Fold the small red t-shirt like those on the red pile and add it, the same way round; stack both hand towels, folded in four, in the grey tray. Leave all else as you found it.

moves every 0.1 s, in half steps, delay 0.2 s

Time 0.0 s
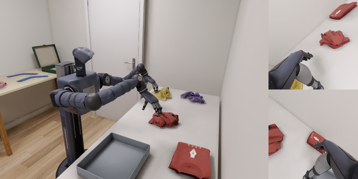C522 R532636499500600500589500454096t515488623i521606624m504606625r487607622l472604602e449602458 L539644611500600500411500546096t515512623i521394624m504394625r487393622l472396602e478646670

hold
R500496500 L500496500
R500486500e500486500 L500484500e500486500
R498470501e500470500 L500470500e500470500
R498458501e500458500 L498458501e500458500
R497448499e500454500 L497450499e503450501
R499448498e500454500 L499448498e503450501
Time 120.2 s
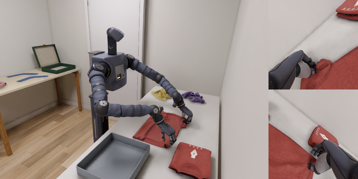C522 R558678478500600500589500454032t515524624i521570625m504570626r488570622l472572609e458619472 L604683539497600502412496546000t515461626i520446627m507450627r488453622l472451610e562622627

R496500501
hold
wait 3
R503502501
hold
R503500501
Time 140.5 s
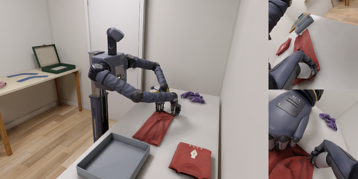C522 R587683575498600497553503584000t515541625i523554627m502551626r487547622l472549609e508619520 L556683590499600496538504592000t515461625i521447626m504449626r488453622l472452609e557608686

hold
Rm502490495
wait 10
R498474494501500497500 L498474494
R494444490503500497500 L495446491502500499500
R491430482503500497500 L492432484e509470496
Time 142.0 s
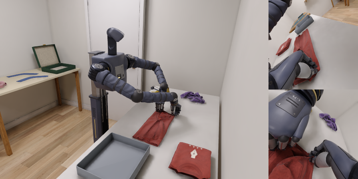C522 R587681574498600497554503584000t515542625i523554627m502551626r487547622l472549609e508618518 L556681590499600497538504592000t515460625i521447626m503450625r488453622l472452609e557608686

R487432477504500499500 L489432478502500499500t504466483
R486432469506500498500 L484432470
R481436462506500498500e480472443 L481434462502500499500
R478440455506500498500 L476438454
R474446450504500499500 L474444450502500499500
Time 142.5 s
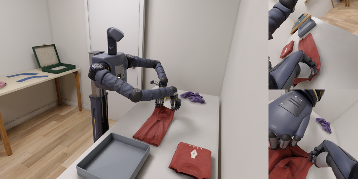C522 R584665569501600501554499584000t515542625i523554627m503551626r487547622l472549609e504611505 L553665584499600498538502592000t515460625i521447626m503450625r488453622l472452609e561601683

R474452450504500499500 L474452450
R477460453504500499500 L476462454
R478468455 L476468456
R478472455502500499500 L476470456502500499500e520484452
R476474454504500499500 L476474456
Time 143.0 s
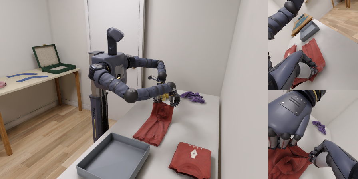C522 R578652556503600504554494584000t515542625i523554627m503551626r487547622l472549609e496607492 L547652571500600499538501592000t515460625i521447626m503450625r488453622l472452609e567599671

R475478452 L475476452
R474480450502500499500 L474480450
R475482447504500499500e463492465 L474482450
R473484446 L472484449502500499500
R472486444502500499500 L471484447
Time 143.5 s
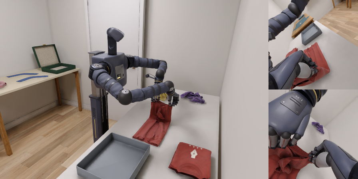C522 R571645543505600507554492584000t515542625i523554627m503550626r487547622l472549609e487606482 L540645559500600500538500592000t515460625i521447626m503450625r488453622l472452609e571597655

R472488444504498499500 L470488445
R472492444 L472492444e501490435
R473496446502500499500 L471496447
R473500446501500497500 L471500447
R473502446504500499500 L471502447502500499500
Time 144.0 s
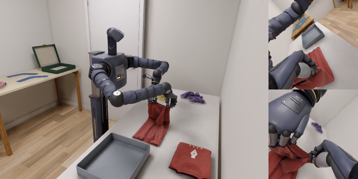C522 R564642528506599510553489584000t515542625i523554627m503550626r487547622l472549609e476606475 L533642544500600501538498592000t515460625i521447626m503450625r488453622l472452609e571595638

R473504446504500499500 L471504447
R473506446e461498483 L473506446
R474508450502500499500e464496484 L475508452
R485504467 L482504470
hold
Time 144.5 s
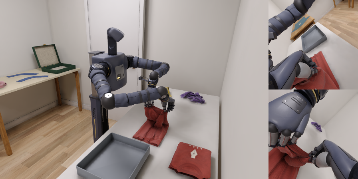C522 R557643514508599512553486584000t515542625i523554627m503550626r487547622l472549609e465606470 L525643530501600503538497592000t515460625i521447626m503450625r488453622l472452609e568595621

R501500502
hold
hold
hold
hold
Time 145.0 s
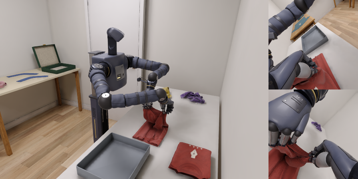C522 R555644511508599513553485583000t515542625i523554627m503550626r487547622l472549609e464607470 L524643527501600502538498592000t515460625i521447626m503450625r488453622l472452609e568596620

hold
hold
L500500500502500499500
L500500500
R493504488 L494504490
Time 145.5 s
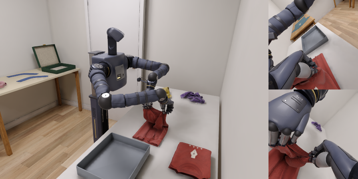C522 R555644511508599513553485583000t515542625i523554627m503550626r487547622l472549609e464607470 L524644527501600502538498592000t515460625i521447626m503450625r488453622l472452609e568596620

R483510468502500499500 L484510470
R477516453503500497500 L476516454
R473520448503500497500 L472520451
R475524452504500499500 L476522454502500499500
R480524459 L478524459e476506454
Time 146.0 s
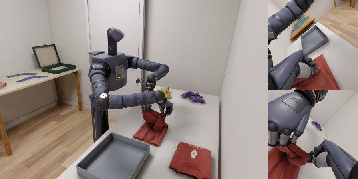C522 R552646504509599514553483583000t515542625i523554627m503550626r487547622l472549609e459608468 L520646520501600503538497592000t515460625i521447626m503450625r488453622l472452609e564598611

R481526462502500499500 L479526463e478504461
R482528464502500499500 L482528464499500498500e477510464
R482530464504500499500 L483528466
R483530466 L481530469
R484536470501500497500 L484536470500500500500
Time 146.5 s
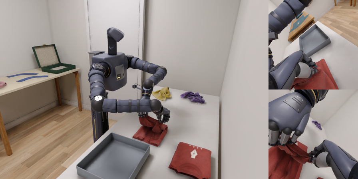C522 R547653493510598516553481583000t515542625i523554627m503550626r487547622l472549609e453611468 L515653510502600504538495592000t515460625i521447626m503450625r488453622l472452609e558600600

R487540473501500497500 L485540473502500499500
R489546476504500499500 L487544477e471546481
R489550478504500499500 L488550481
R491560482503500497500 L491560482
R492566486503500497500e504524509 L492566484501500497500
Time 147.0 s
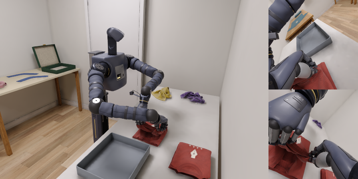C522 R543664486512597519552477582000t515542625i523554627m503550626r487547622l472549609e451615469 L511664502502600506538494592000t515460625i521447626m503450625r488453622l472452609e551609594

R494556490504500499500e505518509 L494554490e476538492
R498528494 L499526496
L500506500
hold
hold
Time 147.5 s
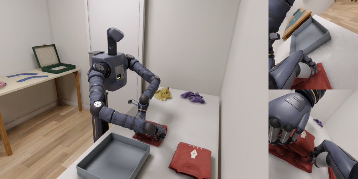C522 R541677483514597522552474582000t515542625i523554627m503550626r487547622l472549609e452620471 L509676499503600506538493592000t515460625i521447626m503450625r488453622l472452609e546616592

hold
hold
R499498498
hold
L501500502
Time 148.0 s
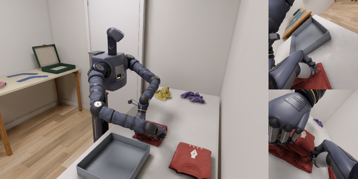C522 R541676483514597522552474582000t515542625i523554627m503550626r487547622l472549609e452619471 L509676499503600506538493592000t515460625i521447626m503450625r488453622l472452609e546616592

hold
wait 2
Rt504531484i496479491m502491495r500501500 L498500501499500503500l500499500
R502502499498500501500t502520490i497487494m502498497r500506500l499505500 L498502501495500504500t503477490i499512495m501502498r499495500l499495501
R502504499t501499498i498503499m501510500r499515501l499514501 L500504500494500502500t501498497i500496499m501489500r499487501l498485501
R501504497498500501500t500483500i499513498m501516500r499519501l500520500 L499504498494500502500t500514499i499486500m501481501r499479500l500480500
